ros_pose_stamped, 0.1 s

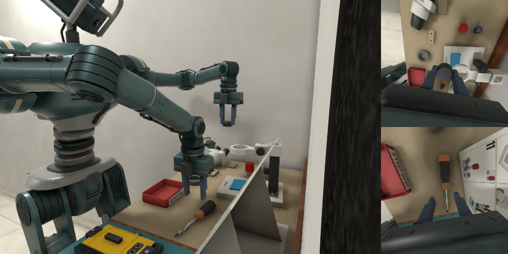R 407 86 94, -1 8 -100, 100 0 -1, 45. L 398 397 266, -1 -1 -100, 100 -8 -1, 35. Base. Camera 709 -484 418, -47 86 -18, 88 48 -2
right_pose: {position: {x: 0.4069, y: 0.0858, z: 0.0940}, orientation: {x: -0.708, y: -0.705, z: -0.025, w: 0.030}}
right_gripper: {position: 0.0450}
left_pose: {position: {x: 0.3981, y: 0.3970, z: 0.2659}, orientation: {x: -0.735, y: -0.678, z: 0.009, w: 0.001}}
left_gripper: {position: 0.0353}
base: {forward: 0.0000, left: 0.0000, turn_left: 0.000}

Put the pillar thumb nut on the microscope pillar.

right_pose: {position: {x: 0.4067, y: 0.0856, z: 0.0936}, orientation: {x: -0.708, y: -0.705, z: -0.025, w: 0.031}}
left_pose: {position: {x: 0.4487, y: 0.3821, z: 0.2663}, orientation: {x: -0.700, y: -0.714, z: 0.005, w: -0.001}}
left_gripper: {position: 0.0000}
